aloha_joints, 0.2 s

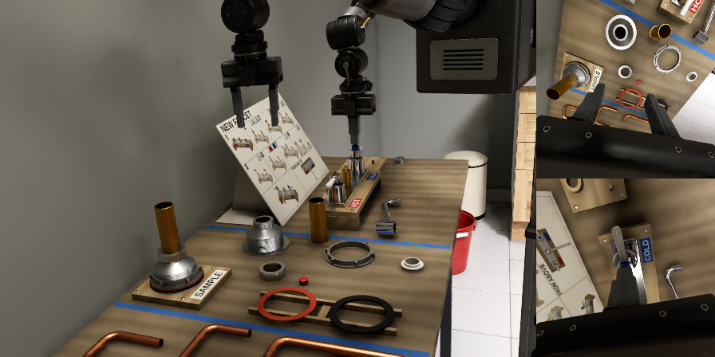R joints 91 15 -112 116 -69 -9 86, 417 -112 156, 0 0 -100, -97 -23 0, 0. L joints 125 50 -122 133 -72 13 -78, 401 329 319, 0 0 -100, -92 -39 0, 59. Torso joints 885. Base. Camera -238 1139 553, 58 -75 -33, -81 -58 -10
[2.178, 0.869, -2.138, 2.321, -1.257, 0.221, -1.364, 0.54, 1.591, 0.256, -1.962, 2.018, -1.210, -0.151, 1.503, 0.00, 0.885, 0.000, 0.000, 0.000]

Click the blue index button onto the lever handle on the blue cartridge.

[2.177, 0.869, -2.138, 2.320, -1.257, 0.221, -1.364, 0.54, 1.577, 0.255, -1.968, 2.008, -1.205, -0.163, 1.494, 0.00, 0.885, 0.000, 0.000, 0.000]
